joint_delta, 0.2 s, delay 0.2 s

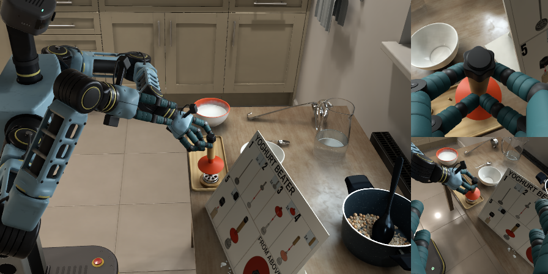R joints 67 85 -9 114 -53 87 -102, 370 -268 1215, 52 64 -57, 81 -57 11, 112, tips 19 -66 131, 19 66 131, -19 66 131, -19 -66 131. L joints 76 25 -79 113 -150 83 -28, 541 -13 925, 76 -18 -62, -33 -93 -15, 18, tips 19 16 131, 19 -18 131, -19 -7 128, -19 7 128. Torso joints 590. Base. Camera 403 -1181 1778, 9 81 -58, 100 -9 3

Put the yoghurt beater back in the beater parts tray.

R499501501500501499499500 L484529510509506468505485t500491497i499513495m500502499r500498499 B500500500
